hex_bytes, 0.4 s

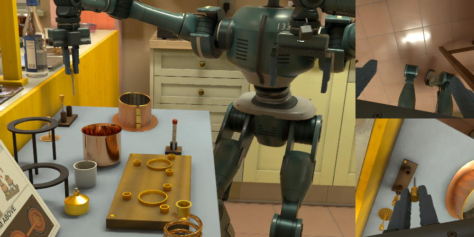R -303 279 1303, 3 100 -1, 82 -2 57, 13. L 296 249 1060, 0 100 0, -90 0 43, 110. Base. Camera 427, 1 31 95, 100 -2 0

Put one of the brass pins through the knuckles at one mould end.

72BC5D7867FE81F7FEE7C800800800800800800000800800800
